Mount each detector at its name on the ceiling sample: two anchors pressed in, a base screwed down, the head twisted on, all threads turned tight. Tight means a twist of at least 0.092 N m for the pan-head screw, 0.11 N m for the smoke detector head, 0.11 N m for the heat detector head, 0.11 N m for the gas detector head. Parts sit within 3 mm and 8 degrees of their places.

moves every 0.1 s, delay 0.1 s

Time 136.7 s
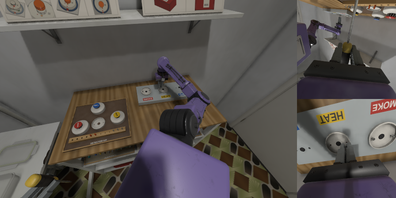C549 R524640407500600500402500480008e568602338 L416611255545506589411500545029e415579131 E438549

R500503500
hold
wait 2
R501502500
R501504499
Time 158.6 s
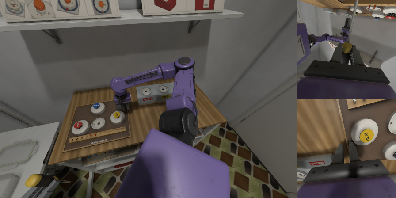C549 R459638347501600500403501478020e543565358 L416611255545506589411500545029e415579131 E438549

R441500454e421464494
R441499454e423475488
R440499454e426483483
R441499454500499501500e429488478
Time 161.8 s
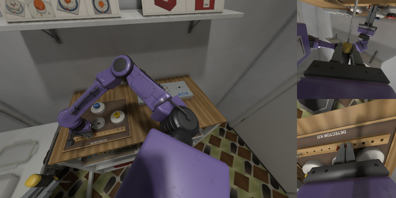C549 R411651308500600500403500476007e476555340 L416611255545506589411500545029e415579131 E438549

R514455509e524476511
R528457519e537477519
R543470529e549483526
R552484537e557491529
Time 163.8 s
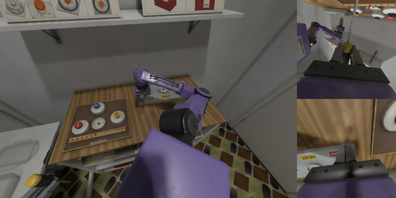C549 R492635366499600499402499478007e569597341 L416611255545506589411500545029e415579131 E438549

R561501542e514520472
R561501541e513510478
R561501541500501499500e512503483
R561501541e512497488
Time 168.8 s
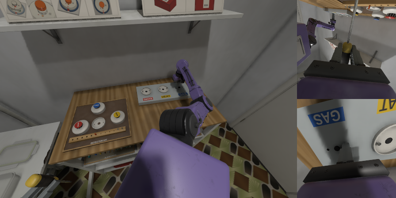C549 R561648415500600500402500480000e572606333 L416611255545506589411500545029e415579131 E438549

R468472476e510497490
R456481467500500500520e513497487
R447491462e513498485
R444498460e511498487
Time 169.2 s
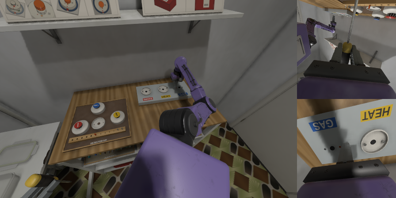C549 R553640409500600501402500480000e575605330 L416611255545506589411500545029e415579131 E438549

R443500459e508496491
R442500458499499501500e506495495
R442500457e504493500
R442500458e502491504
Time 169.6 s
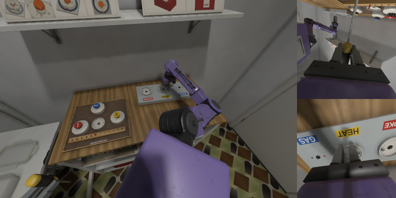C549 R534640395500600500402501480020e578604326 L416611255545506589411500545029e415579130 E438549

R442501458e499490509
R442501459499499500500e497488514
R442500459e492487520
R442500458e489485524
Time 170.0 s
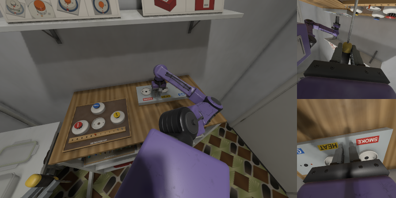C549 R515640381500600500402500479020e578601328 L416611255545506589411500545029e415579131 E438549

R442500458e484483528
R443500458e479480532
R443500458e473476536
R443500458500499501500
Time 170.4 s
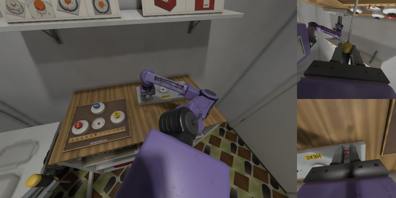C549 R496640367501600500402501479020e574595337 L416611255545506589411500545029e415579131 E438549

R442500458
R442499458
R442499459
R442499459
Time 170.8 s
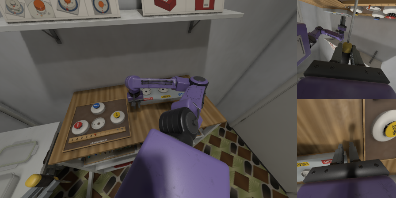C549 R477640353501600501402501478020e561583351 L416611255545506589411500545029e415579131 E438549

R443500460
R443500459
R442500459499499501500
R442500458e419464495
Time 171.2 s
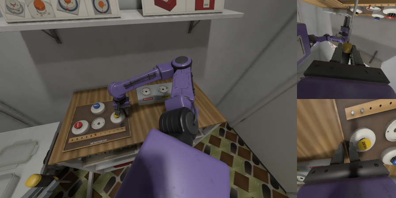C549 R459639340501600501402501478020e536562359 L416611255545506589411500545029e415579131 E438549

R441500457e422475489
R442500457e426484484
R442500457e429489479
R443501458e434493475
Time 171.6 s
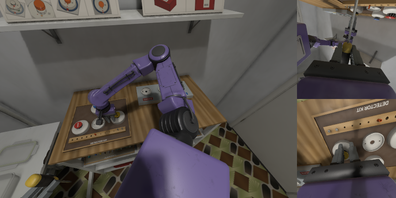C549 R440639326501600500403501477020e510551357 L416611255545506589411500545029e415579131 E438549

R447503461499499501500e441499474
R454506466e450504475
R467510476e465507482
R481513486e478508489
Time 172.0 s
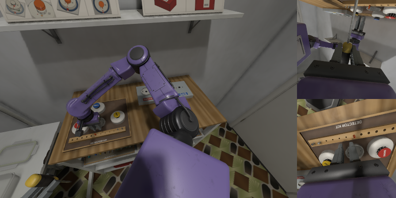C549 R422640313501600500403501476020e490550348 L416611255545506589411500545029e415579131 E438549

R492511495e490506496
Re497503499
R499502500
hold
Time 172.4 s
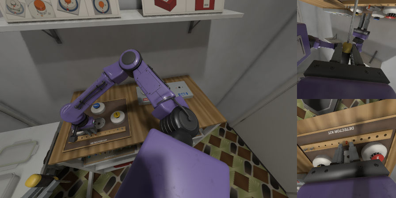C549 R418644309501600500403500476020e484552345 L416611255545506589411500545029e415579131 E438549

hold
hold
R500509499
R501517499
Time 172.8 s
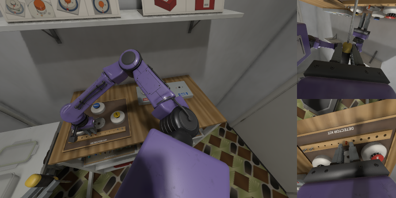C549 R417644309500600500403500476020e484552345 L416611255545506589411500545029e415579131 E438549

R501521499
R500518500e495511500
R500512500
R500507500
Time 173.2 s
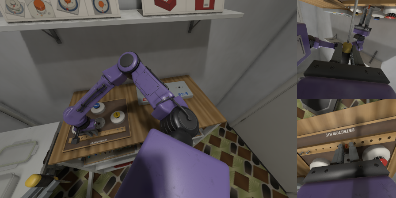C549 R417649309500600500403500476020e482554345 L416611255545506589411500545029e415579131 E438549

hold
R500501500
hold
R500500500501500500480
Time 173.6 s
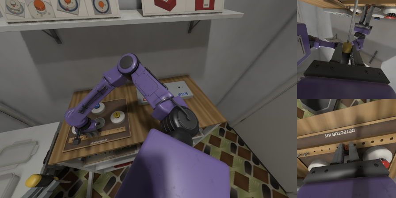C549 R417651309500600500403500476020e482556345 L416611255545506589411500545029e415579131 E438549

hold
hold
hold
R501491500
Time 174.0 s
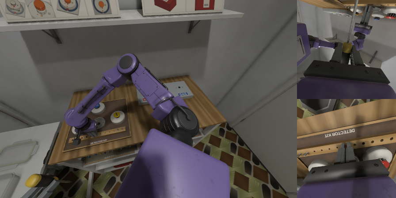C549 R417651309500600500403500476007e481556345 L416611255545506589411500545029e415579131 E438549

R501474500
R507460505e519481507
R519454513
R535463523
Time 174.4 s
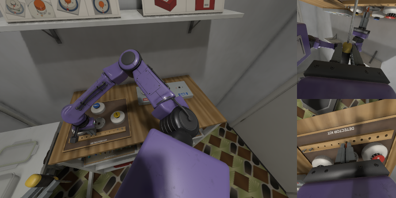C549 R418643310500600500403500476007e484552345 L416611255545506589411500545029e415579131 E438549

R547476532e557491525
R555489537e563501526
R558497539500501499500e569509525
R559500539e571515520
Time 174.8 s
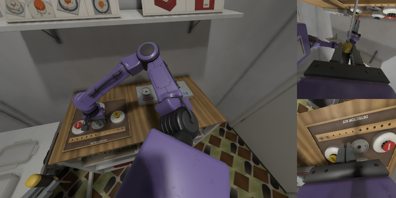C549 R433635320499600500403499476007e501548353 L416611255545506589411500545029e415579131 E438549

R559501539e576523516
R559500539
R560500539
R559501539
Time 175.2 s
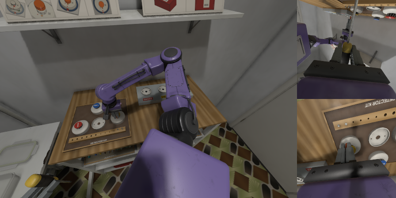C549 R452635334499600500403499477007e526555359 L416611255545506589411500545029e415579131 E438549

R559502538500500499500
R559502537
R559501538500501499500
R559501539
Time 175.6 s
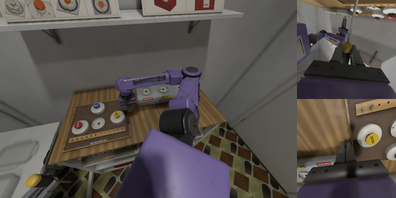C549 R472635346499600499403499477007e553576355 L416611255545506589411500545029e415579130 E438549

R560501539
R560502539
R561501540
R561501540
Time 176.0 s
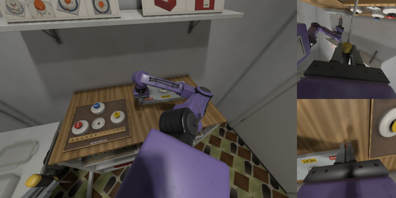C549 R491635359498600499403498478007e570596341 L416611255545506589411500545029e415579131 E438549

R561501540e520518466
R560501540501501499500e514516471
R560501539e513507477
R560501539e514497482
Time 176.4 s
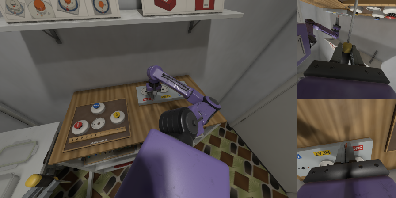C549 R510635373499600500402499478007e577602329 L416611255545506589411500545029e415579131 E438549

R560500539e512493487
R560500540500501499500
R560500540e506493496
R560500540
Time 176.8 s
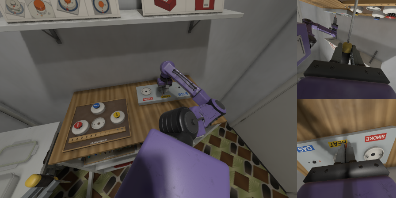C549 R529635386499600500402499479007e581602324 L416611255545506589411500545029e415579131 E438549

R560500540
R560500540e494502507
R560500539e490504511
R560500539e487503516
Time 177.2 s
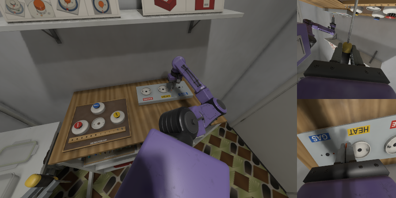C549 R549635399499600499402499479007e581601324 L416611255545506589411500545029e415579131 E438549

R560501539501501499500e486500520
R557503537e485497523
R551506533e485495523
R538510525e487496518
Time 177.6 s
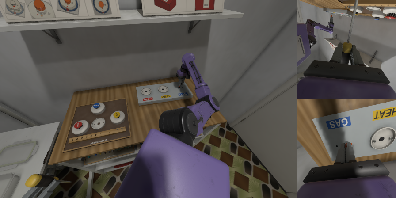C549 R568636412498600499402498480007e577601330 L416611255545506589411500545029e415579131 E438549

R523515515501500498500e491500511
R510514507
R504510502
hold
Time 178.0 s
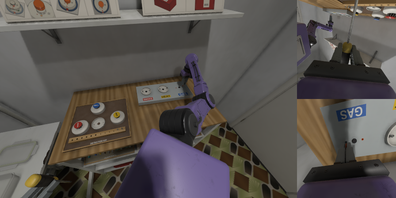C549 R575640417500600500402500480007e573600335 L416611255545506589411500545029e415579130 E438549

hold
R500500500
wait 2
R500502500
R500504500
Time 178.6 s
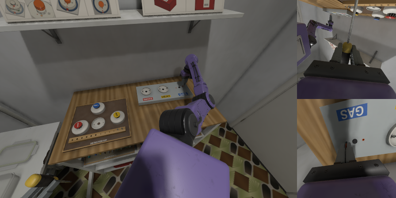C549 R575641417500600500402500480007e573601335 L416611255545506589411500545029e415579131 E438549

R501507500
R500508500
R500506500
hold
